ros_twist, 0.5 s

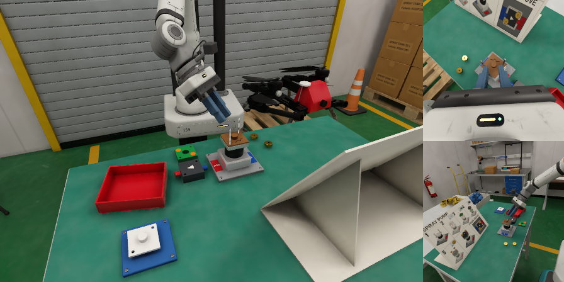R 516 41 149, 39 52 -76, 81 -59 1, 22. Camera 1066 -76 445, -82 13 -55, 17 99 -3

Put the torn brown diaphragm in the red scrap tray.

twist: {linear: {x: 0.034, y: 0.045, z: -0.075}, angular: {x: 0.00, y: 0.00, z: 0.02}}
gripper: {position: 0.022}
